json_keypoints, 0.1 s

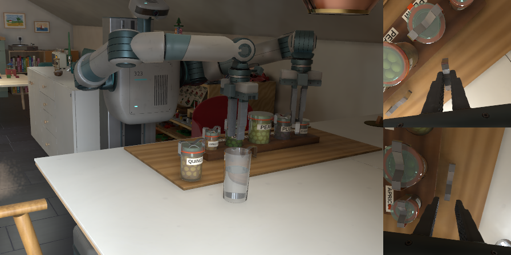R 642 50 848, 0 0 -100, 100 1 0, 34. L 654 291 875, 1 0 -100, 56 83 0, 13. Base. Camera 1633 -708 1171, -83 50 -24, 51 86 3
{"right": {"points": [642.1, 50.4, 967.9, 615.0, 49.6, 847.9, 669.5, 50.1, 848.0]}, "left": {"points": [652.8, 291.9, 994.9, 663.1, 305.0, 874.9, 644.5, 277.6, 874.9]}, "base": [0.0, 0.0, 0.000]}

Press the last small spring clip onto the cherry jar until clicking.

{"right": {"points": [641.8, 77.2, 955.0, 615.0, 76.7, 834.9, 669.5, 77.2, 835.1]}, "left": {"points": [611.9, 346.7, 1027.6, 620.7, 352.2, 907.6, 603.9, 341.1, 907.5]}, "base": [0.1, 0.0, 0.000]}
